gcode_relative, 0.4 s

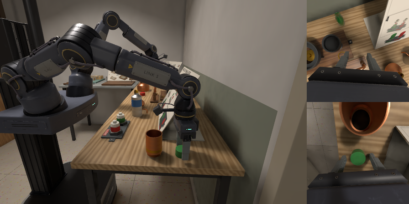R 652 -296 24, 0 0 -100, -13 99 0, 70. L 576 322 159, 37 -18 -91, -42 -91 0, 53. Base. Camera 581 -746 337, -6 95 -30, 100 6 0

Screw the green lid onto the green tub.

T1 G91 G1 X0.1 Y0.3 Z-2.3 A0.0 B0.1 C0.0 S24.6
